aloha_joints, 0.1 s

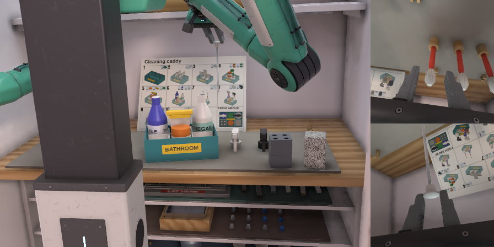R joints 18 25 -37 130 -5 -106 56, 517 -195 1163, 64 -22 -74, 32 95 0, 24. L joints -3 18 -17 109 9 -76 19, 504 231 944, 43 -3 -90, 6 100 0, 40. Torso joints 908. Base. Camera -858 -316 1287, 95 16 -28, 15 -99 -5
[-0.050, 0.317, -0.299, 1.907, 0.154, -1.332, 0.332, 0.36, 0.315, 0.430, -0.652, 2.278, -0.095, -1.855, 0.982, 0.22, 0.908, 0.000, 0.000, 0.000]

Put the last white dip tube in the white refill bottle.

[-0.051, 0.317, -0.299, 1.905, 0.154, -1.330, 0.332, 0.36, 0.346, 0.346, -0.736, 2.283, -0.169, -1.941, 0.996, 0.20, 0.908, 0.000, 0.000, 0.000]
